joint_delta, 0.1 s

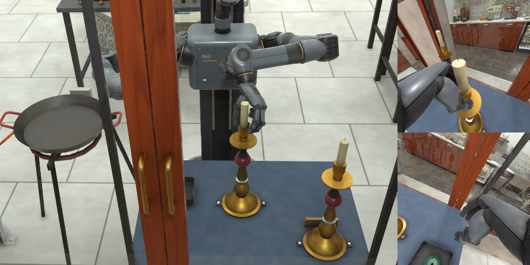R joints 71 76 -51 85 -94 65 -143, 653 -228 265, 3 25 -97, 100 -9 1, 40, tips 17 18 124, 26 75 125, 6 75 125, -13 41 67. L joints 105 58 -78 110 69 -90 132, 630 54 355, 36 -32 -88, -66 -75 1, 40, tips 17 -18 124, 26 -74 124, 6 -75 124, -13 -40 66. Torso joints 520. Base. Camera 1890 -47 1314, -79 -3 -61, -1 100 -3

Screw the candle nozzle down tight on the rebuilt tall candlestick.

R500500500500501500499500t500499500i500501500m500501500r500500499 L561376453386562330706500t500501500i500501500m500500500r500500500 B500500500
